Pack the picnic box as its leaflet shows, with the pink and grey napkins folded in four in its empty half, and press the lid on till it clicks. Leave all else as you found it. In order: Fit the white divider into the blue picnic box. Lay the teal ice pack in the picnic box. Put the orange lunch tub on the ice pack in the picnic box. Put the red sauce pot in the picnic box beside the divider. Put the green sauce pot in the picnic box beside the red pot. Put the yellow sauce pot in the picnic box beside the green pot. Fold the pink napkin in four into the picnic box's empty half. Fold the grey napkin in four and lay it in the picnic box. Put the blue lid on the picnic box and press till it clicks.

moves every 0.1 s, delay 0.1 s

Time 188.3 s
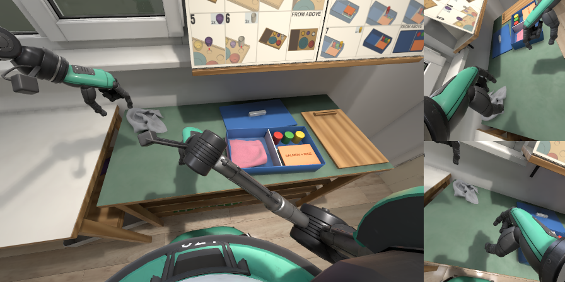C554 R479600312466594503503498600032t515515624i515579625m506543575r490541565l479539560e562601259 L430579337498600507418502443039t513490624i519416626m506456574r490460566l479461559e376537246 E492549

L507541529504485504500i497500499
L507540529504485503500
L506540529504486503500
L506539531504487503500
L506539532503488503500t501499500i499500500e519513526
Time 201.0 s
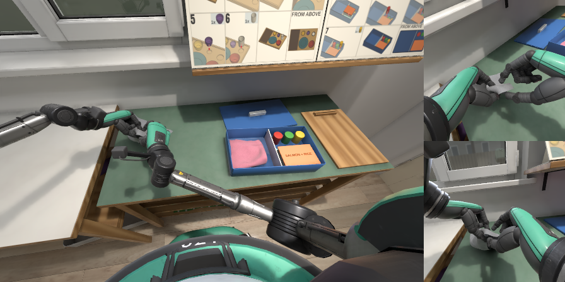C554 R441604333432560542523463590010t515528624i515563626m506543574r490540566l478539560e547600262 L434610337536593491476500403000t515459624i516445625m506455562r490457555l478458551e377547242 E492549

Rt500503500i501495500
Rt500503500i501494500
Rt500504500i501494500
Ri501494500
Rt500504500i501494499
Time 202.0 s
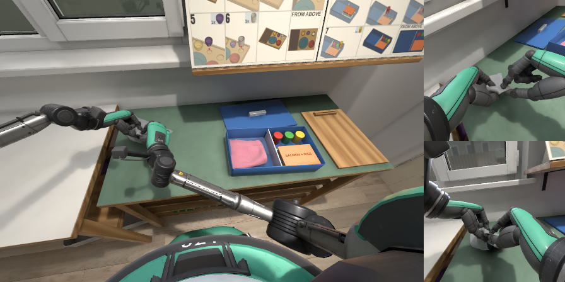C554 R441604333432560542523463590000t515537625i517550625m506543574r490540566l478539560e547600262 L434610337536593491476500403000t515459624i516445625m506455562r490457555l478458551e377547242 E492549

Rt502519492i503482492m500500497r500500497
Rt503520492i504480491m500500497r500500497l501500497
Rm500500497r500500497
Rm500500497r500500497l501500497
Rm500500497r500500497
Rm500500497r500500497l500500498
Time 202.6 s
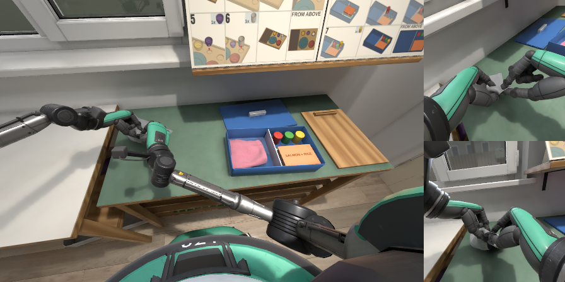C554 R441604333432560542523463590000t515537624i517549625m506543570r490540562l479539556e547600262 L434610337536593491476500403000t515459624i516445625m506455562r490457555l478458551e377547242 E492549

Rm500500497r500500497l500500498
Rm500500497l500500498
Rm500500497r500501498l500501498
Rm500501498
Rm500501498l500501499
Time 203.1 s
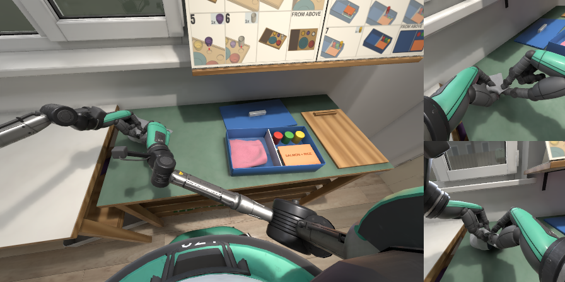C554 R441604333432560542523463590000t515537624i517548625m506543564r491540558l479540552e547600262 L434610337536593491476500403000t515459624i516445625m506455562r490457555l478458551e377547242 E492549

Rm500501499r499501499l500501499
hold
Rr500501499l500501499
Rr500501499
hold
Rr500502499
Lt500498499i501504499m500500502r499501502l501501501
Lt500509500i500493500m500500504r500504503l501502504
Lt500517501i499485501m500502508r500502508l500501505
Lt499518501i498483501m500501506r500501505l501502507
Li499489500r500500503l500501505
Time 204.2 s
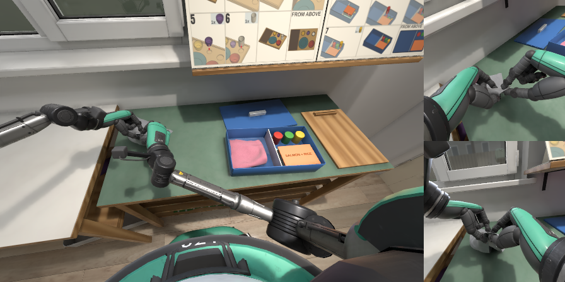C554 R441604333432560542523463590000t515537624i517548625m506545563r490543556l478542551e547600262 L434610337536593491476500403005t515467624i516439625m506456567r490460560l478460554e377547242 E492549

Lt500505500m500500502r500500502l501501503
Lm500500502r500500502l500500501
Lm500500502r500500502
Lm500500502r500500502
Lm500500502
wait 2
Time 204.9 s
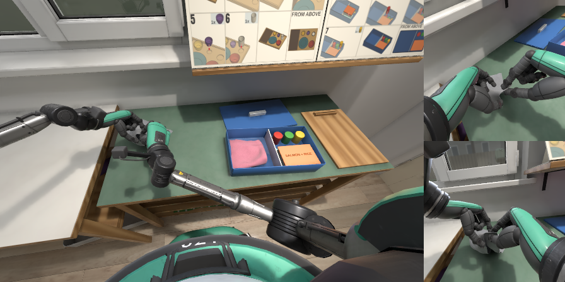C554 R441604333432560542523463590000t515537624i517548625m506545563r490543556l478542551e547600262 L434610337536593491476500403022t515479625i515428625m506456574r490460566l478461559e377547242 E492549

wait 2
R505495498 L492490501
R510489495 L484480501
R512486494 L479475499
R511484495499500498500 L479477494t500503500i500497500
R509476496495500494500e500497510 L476479483500498500500t500507500i500493500
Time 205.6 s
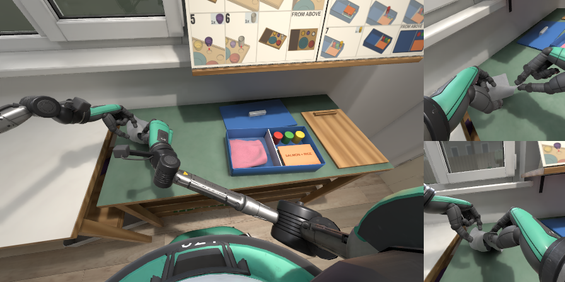C554 R445600331432560542523463590000t515537624i517548625m506545563r490543556l478542551e550600261 L428602337536593491476500403022t515479625i515427625m506456574r490460566l478461559e376545240 E492549

R508468497491499489500e491493517 L473482470500496501500
R506464495488499486500e481490520 L472486460500495501500
R506463494488499485500e475486522 L473489455500495501500
R505463495488499485500e475479532 L473490453499494501500
R505463496488499486500e477471541 L475491456499495501500
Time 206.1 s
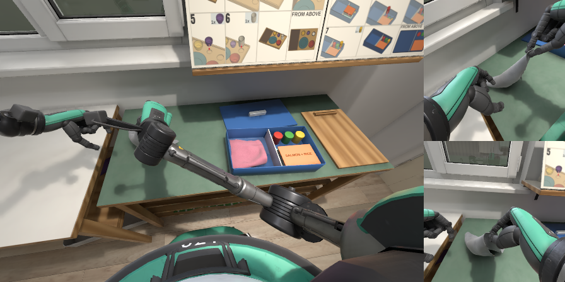C554 R449584328446579529515475596000t515537624i517549625m506545563r490543556l478542551e545596269 L414594319535594495484500401032t515486625i515421625m506456574r490460566l478461559e372534220 E492549

R504464496489498486500e480465543 L485495473499497501500
R503465496490498486500e481460540 L495498490
R501466496491498487500e483457537
R500468495492498488500e485457532
R499471494494497489500e491454530
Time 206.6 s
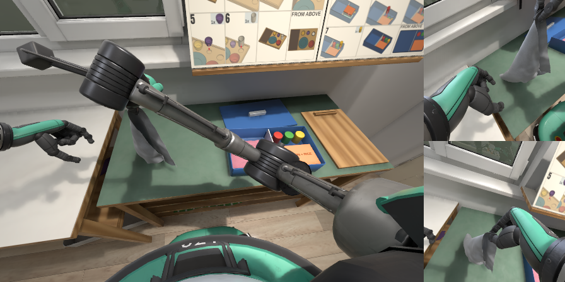C554 R451566325467593512508490599000t514538624i517549625m506545563r490543556l478542551e534578289 L408593309533594495488499401032t515486625i515421625m506456574r490460566l478461559e374526207 E492549

R499474494495497490500t503520492e503440536 L500499500
R501479493496498492500e510440532
R504485490497500496500e509456520
R503491489498500499500e506474510
Re503489504
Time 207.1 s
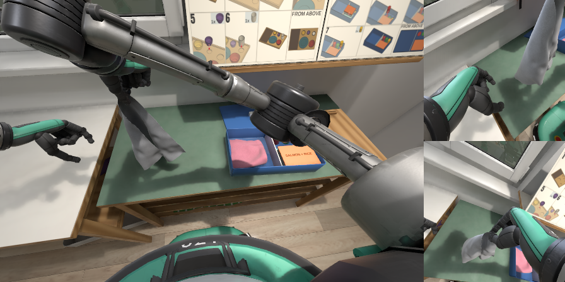C554 R452555320479598505504496600000t514538624i517549625m506545563r490543556l478542551e535552304 L408592309534594495488499401032t515486625i515421625m506456574r490460566l478461559e373526207 E492549

hold
hold
R500500500
hold
hold
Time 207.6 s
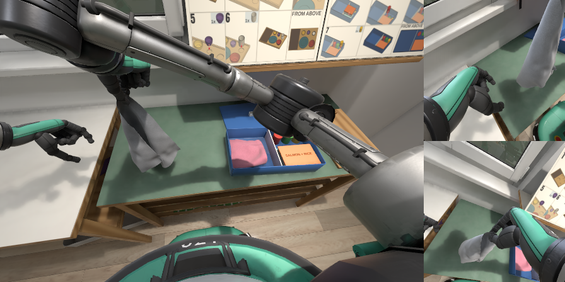C554 R452555319479598504504497600000t514538624i517549625m506545563r490543556l478542551e536549306 L408592309534594495488499401032t515486625i515421625m506456574r490460566l478461559e374526207 E492549

hold
hold
hold
hold
hold
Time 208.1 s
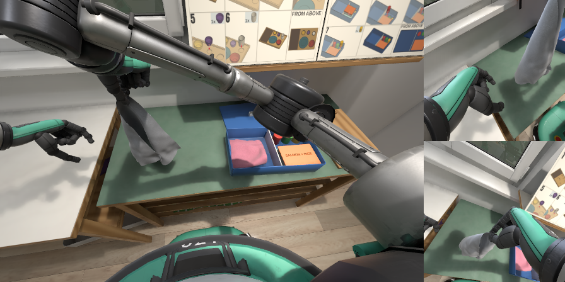C554 R452555319479598504504497600000t514538624i517549625m506545563r490543556l478542551e536549306 L408592309534594495488499401032t515486625i515421625m506456574r490460566l478461559e374526207 E492549

hold
hold
hold
hold
hold
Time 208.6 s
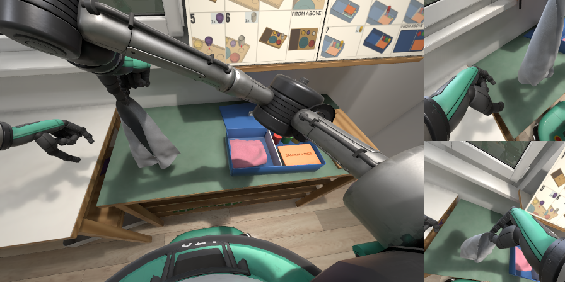C554 R452555319479598504504497600000t514538624i517549625m506545563r490543556l478542551e536549306 L408592309534594495488499401032t515486625i515421625m506456574r490460566l478461559e374526207 E492549

hold
hold
hold
hold
hold
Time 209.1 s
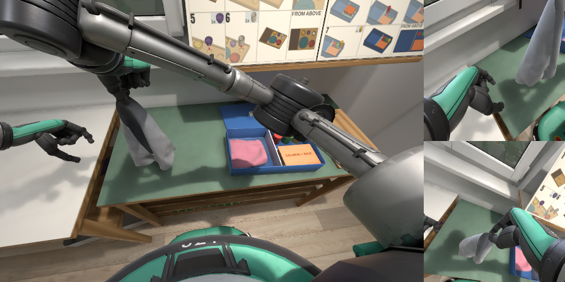C554 R452555319479598504504497600000t514538624i517549625m506545563r490543556l478542551e536549306 L408592309534594495488499401032t515486625i515421625m506456574r490460566l478461559e374526207 E492549

hold
hold
hold
hold
hold
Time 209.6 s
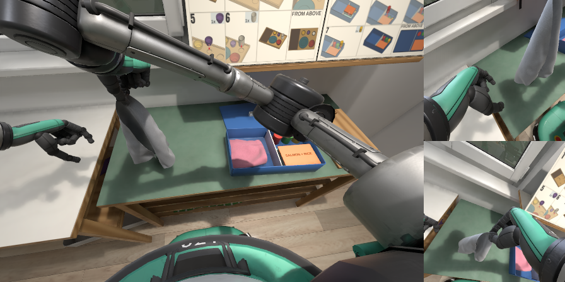C554 R452555319479598504504497600000t514538624i517549625m506545563r490543556l478542551e536549306 L408592309534594495488499401032t515486625i515421625m506456574r490460566l478461559e374526207 E492549

hold
hold
hold
hold
hold
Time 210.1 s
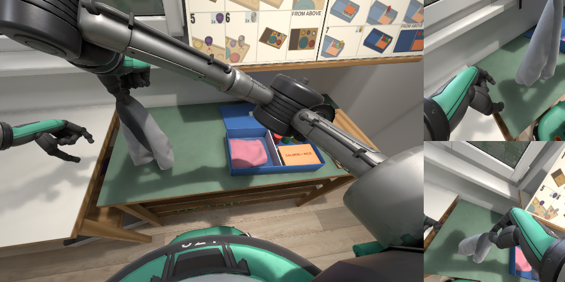C554 R452555319479598504504497600000t514538624i517549625m506545563r490543556l478542551e536549306 L408592309534594495488499401032t515486625i515421625m506456574r490460566l478461559e374526207 E492549

hold
hold
hold
hold
hold
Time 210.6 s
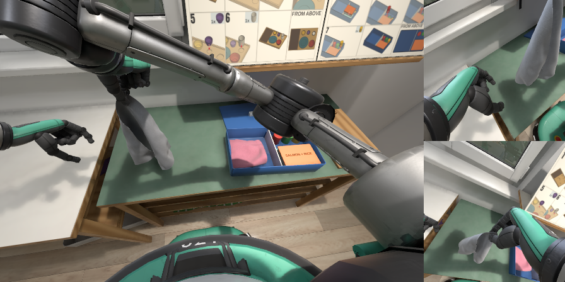C554 R452555319479598504504497600000t514538624i517549625m506545563r490543556l478542551e536549306 L408592309534594495488499401032t515486625i515421625m506456574r490460566l478461559e374526207 E492549

hold
hold
hold
hold
hold
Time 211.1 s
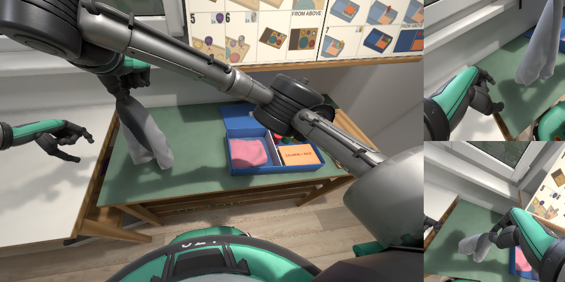C554 R452555319479598504504497600000t514538624i517549625m506545563r490543556l478542551e536549306 L408592309534594495488499401032t515486625i515421625m506456574r490460566l478461559e374526207 E492549

hold
hold
hold
hold
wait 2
R499494499500492499500e508488505
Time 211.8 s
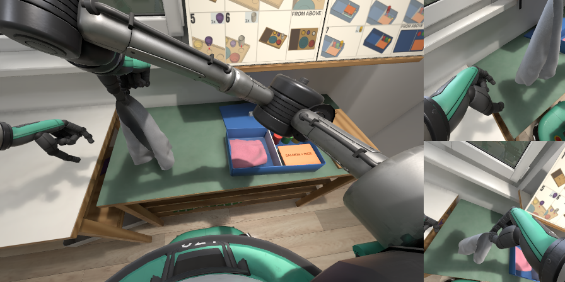C554 R452555319479598504504497600000t514538624i517549625m506545563r490543556l478542551e536549306 L408592309534594495488499401032t515486625i515421625m506456574r490460566l478461559e374526207 E492549

R498489499501484497500e516476509
R499487499501481497500e519470509
R499487498500481497500e519471507
R498487497500481497500e517471505
R498489498500481497500e518472504
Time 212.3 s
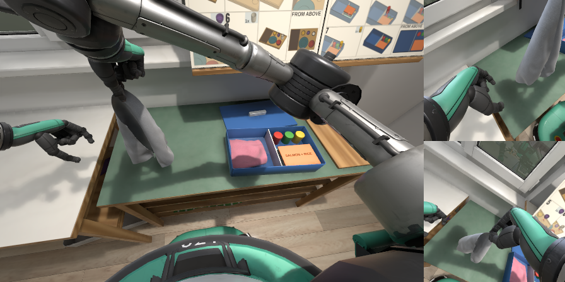C554 R452551319483599500479496598000t514538624i517549625m506545563r490543556l478542551e542538309 L408592309534594495488499401032t515486625i515421625m506456574r490460566l478461559e373526207 E492549

R499493498501481498500e519479503
R500496499501480499500e517492502
R500498499501480499500
R499498499502481499500
R499499499502481499500
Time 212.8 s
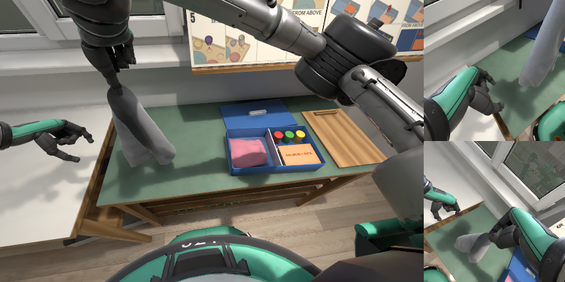C554 R451547317488599497446496584000t514538624i517549625m506545563r490543556l478542551e550529310 L408592309534594495488499401032t515486625i515421625m506456574r490460566l478461559e374526207 E492549

R499500499501481499500
R500500499501481499500
R500499499502481500500
R500499499502481500500
R499500498502481499500
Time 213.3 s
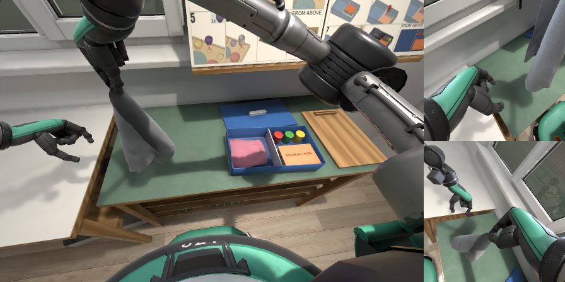C554 R451547317491600497420494560000t513538624i517549625m506545563r490543556l478542551e554532310 L408592309534594495488499401032t515486625i515421625m506456574r490460566l478461559e374526207 E492549

R499500498502481499500
R499500498502481499500
R500500499501481499500
R500500498501480499500
R500500499502481499500
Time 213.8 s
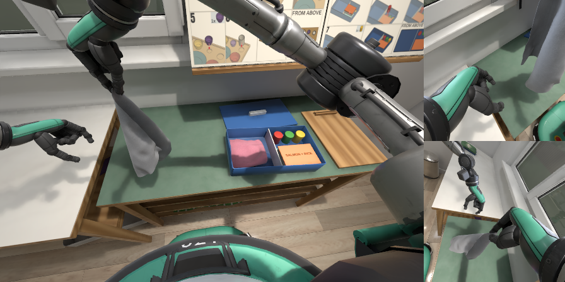C554 R451547316494600498404495529000t513538624i517549625m506545563r490543556l478542551e554535310 L408592309534594495488499401032t515486625i515421625m506456574r490460566l478461559e374526207 E492549

R499501499502481499500
R499502498502483499500e495501499
R499505498501487499500
R500510498501492499500
R501516499500497500500
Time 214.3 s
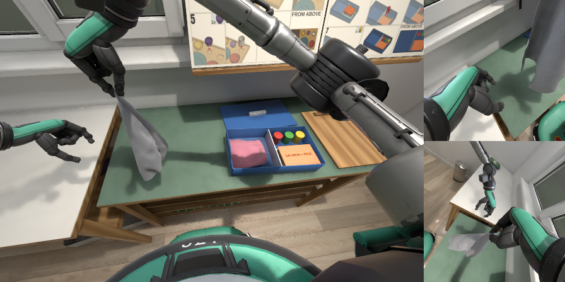C554 R450548316496600500400496498000t513539624i517548625m506545563r490543556l478542551e551537310 L408592309534594495488499401032t515486625i515421625m506456574r490460566l478461559e374526207 E492549

R501518500
R500517500
R500510500
hold
R500500500
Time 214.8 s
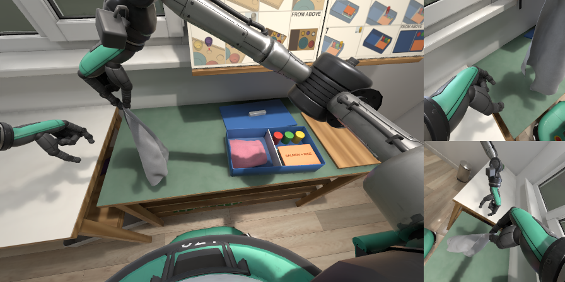C554 R450556315496600500400496495000t512539624i517548625m506545563r490543556l478542551e552542310 L408593309534594495488499401032t515486625i515421625m506456574r490460566l478461559e373526207 E492549

hold
hold
hold
hold
hold
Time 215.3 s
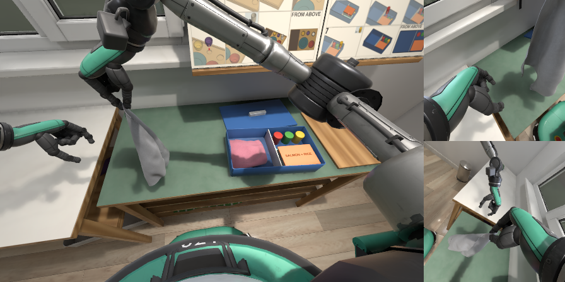C554 R450557315496600500400496495000t512539624i517548625m506545563r490543556l478542551e552542310 L408593309534594495488499401032t515486625i515421625m506456574r490460566l478461559e373526207 E492549

hold
hold
hold
hold
hold
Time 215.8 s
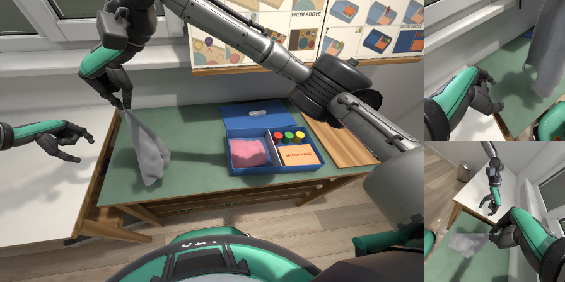C554 R450556315496600500400496495000t512539624i517548625m506545563r490543556l478542551e552542310 L408593309534594495488499401032t515486625i515421625m506456574r490460566l478461559e373526207 E492549

hold
hold
hold
hold
hold
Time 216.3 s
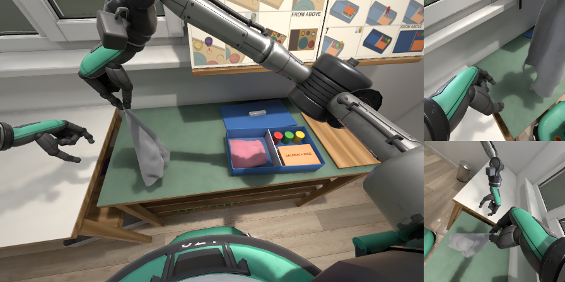C554 R450556315496600500400496495000t512539624i517548625m506545563r490543556l478542551e552542310 L408593309534594495488499401032t515486625i515421625m506456574r490460566l478461559e373526207 E492549

hold
hold
hold
hold
hold
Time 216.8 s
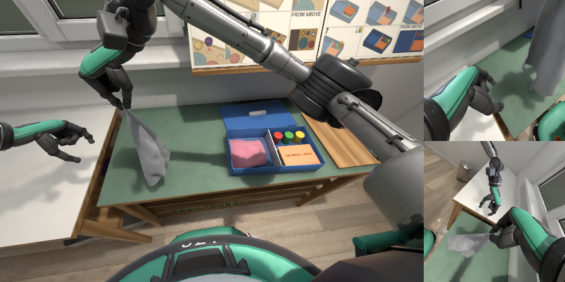C554 R450556315496600500400496495000t512539624i517548625m506545563r490543556l478542551e552542310 L408593309534594495488499401032t515486625i515421625m506456574r490460566l478461559e373526207 E492549

hold
hold
hold
hold
hold
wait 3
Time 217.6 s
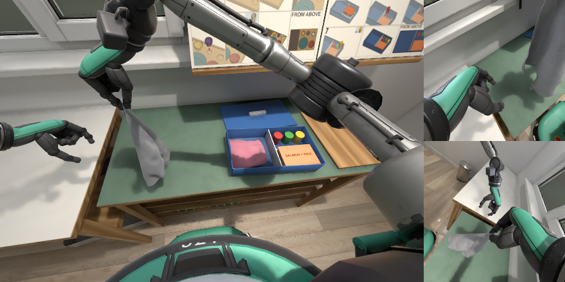C554 R450556315496600500400496495000t513539624i517548625m506545563r490543556l478542551e552542310 L408593309534594495488499401032t515486625i515421625m506456574r490460566l478461559e373526207 E492549

hold
hold
L507508501501494495500t500498500i500502500
L515516503502488490500t500495500i500503500
L519520503502486488500t501488498i501510499m500500498r500500498l500500498
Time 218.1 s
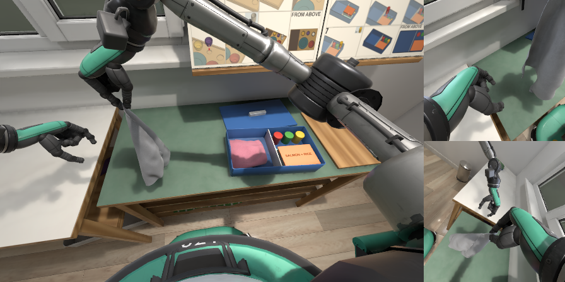C554 R450556315496600500400496495000t513539624i517548625m506545563r490543556l478542551e552542310 L410595310538592498493500400031t515485625i515422625m506456574r490460566l478461559e373526207 E492549

L519519503502486488500t500497500i500502500m500500501r500500501l501500500
L519519504502486489500t500503500i500498500m500500501r500500501
L519519503502486489500l500500501
L517516502502488490500
L514513502501490491500
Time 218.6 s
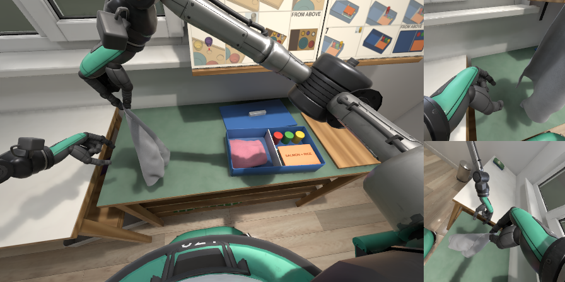C554 R450556315496600500400496495000t513539624i517548625m506545563r490543556l478542551e552542310 L421605312555582513519502402028t515482624i515423625m506456574r490460566l479461559e373529210 E492549

L512511502501490492500
L511511502501491493500
L511511502501492494500
L511511502501492494500
L510508502501493494500
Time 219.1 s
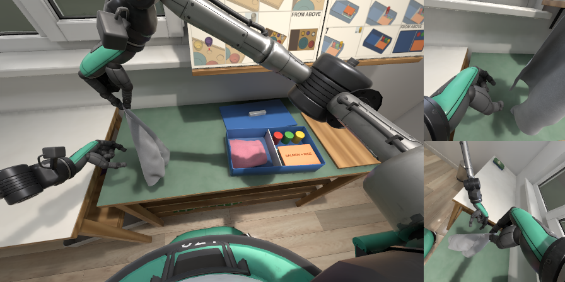C554 R450556315496600500400496495000t513539624i517548625m506545563r490543556l478542551e552542310 L427611314563574523534500406028t515483624i515423625m506456574r490460566l478461559e372533213 E492549

L506504501501496496500
hold
hold
hold
L507501506
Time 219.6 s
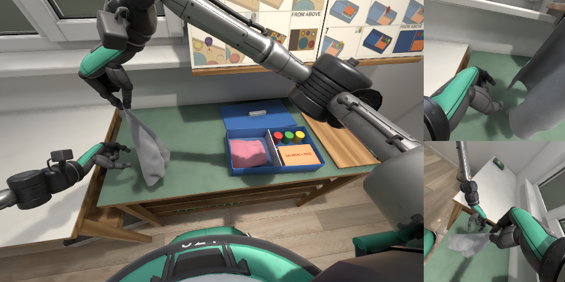C554 R450556315496600500400496495000t513539624i517548625m506545563r490543556l478542551e552542310 L430613314565571527538499408028t515483624i515423625m506456574r490460566l478461559e372535215 E492549

L515503512
L519504515
L519504515
L519504515e502507526
L518504514
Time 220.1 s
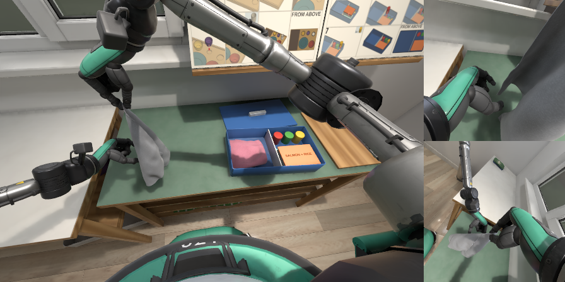C554 R450556315496600500400496495000t513539624i517548625m506545563r490543556l478542551e552542310 L438614320565571527538499408028t515483624i515423625m506456574r490460566l478461559e372539223 E492549

L511501509
L504501502500499500500
hold
hold
hold
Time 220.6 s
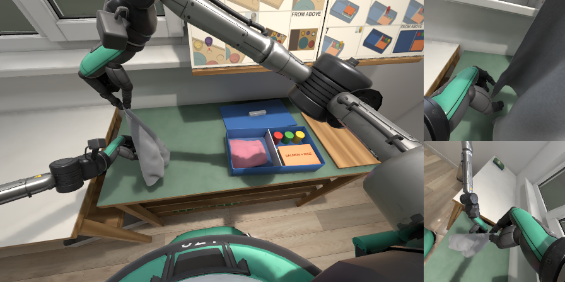C554 R450556315496600500400496495000t513539624i517548625m506545563r490543556l478542551e552542310 L441615323565571527539499408028t515483624i515423625m506456574r490460566l478461559e373541230 E492549

hold
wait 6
L500498500
L499496500t500497500i500502500
Lt500495500i500504500
Lt500495500
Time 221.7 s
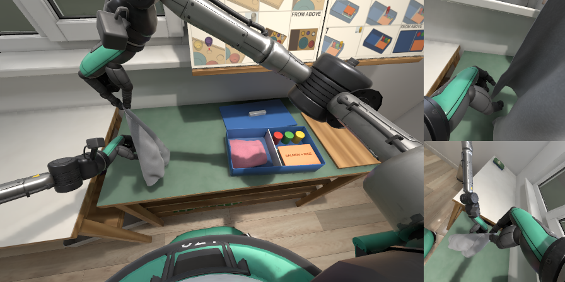C554 R450556315496600500400496495000t513539624i517548625m506545563r490543556l478542551e552542310 L441614323565571527539499408026t515482624i515424625m506456574r490460566l478461559e373540230 E492549

Lt500496500i500504500
Lt500496500i500504500
hold
Lt500496500i500503500
Lt500496500i500503500
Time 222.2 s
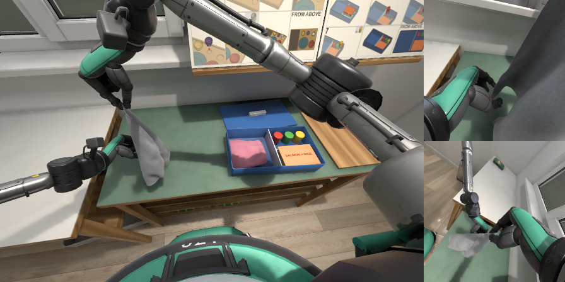C554 R450556315496600500400496495000t513539624i517548625m506545563r490543556l478542551e552542310 L441614323565571527539499408017t515475624i516430625m506456574r490460566l478461559e373540230 E492549

Li500503500
Lt499496500i499503500
Lt499496500i499503500
Lt500496500i500504500
Lt500496500i500504500
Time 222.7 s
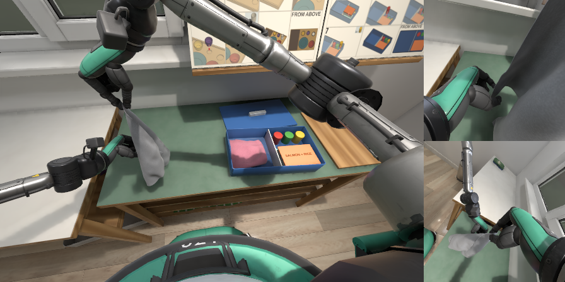C554 R450556315496600500400496495000t513539624i517548625m506545563r490543556l478542551e552542310 L441614323565571527539499408009t515470624i515434625m506456574r490460566l478461559e373540230 E492549

Lt500496500i500504500
Lt500496500i500504500
Lt500496500i500504500
Lt500496500i500504500
Lt500496500i501504500
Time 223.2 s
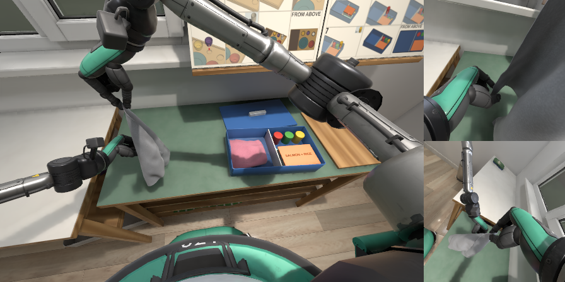C554 R450556315496600500400496495000t513539624i517548625m506545563r490543556l478542551e552542310 L441614323565571527539499408000t515464624i516440625m506456574r490460566l478461559e373540230 E492549

Lt500496500i501505500
Lt500496500i501505500
Lt500496500i500505500
Lt500494500i500505500
Li501506499
